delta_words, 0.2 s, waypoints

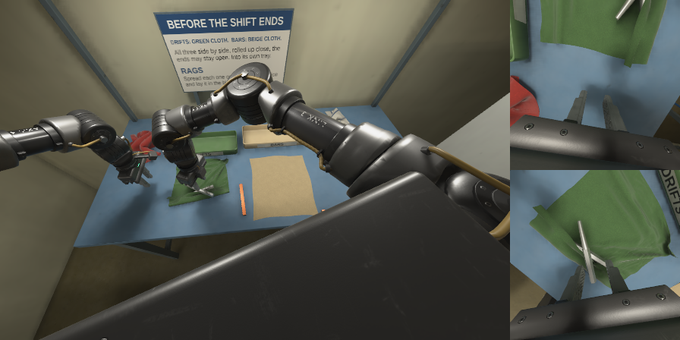R -220 598 324, 1 100 0, 32 -1 95, 38. L -432 599 334, -1 100 2, 8 2 -100, 30. Base. Head -23 57. Camera 671, 0 84 54, 100 0 0

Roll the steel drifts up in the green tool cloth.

R left 7 down 2 near 10 cw 2 L left 3 down 1 near 10 tipnear 1 ccw 1 E501500
